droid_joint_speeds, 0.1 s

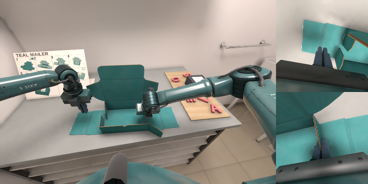R joints 85 32 -111 108 -128 69 -87, 478 -113 872, 42 -3 -91, -7 -100 0, 2. L joints 89 42 -99 93 -90 81 -134, 492 202 937, -1 0 -100, -9 -100 0, 4. Torso joints 425. Base. Head -9 41. Camera 111 -12 1361, 74 -11 -66, -15 -99 0

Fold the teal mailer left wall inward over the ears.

[-0.02, 0.00, -0.01, -0.02, -0.01, -0.02, 0.00, 1.00, -0.18, 0.37, -0.06, -0.20, -0.09, -0.20, -0.55, 1.00, -0.002, 0.000, 0.000, 0.00, 0.00, 0.00]
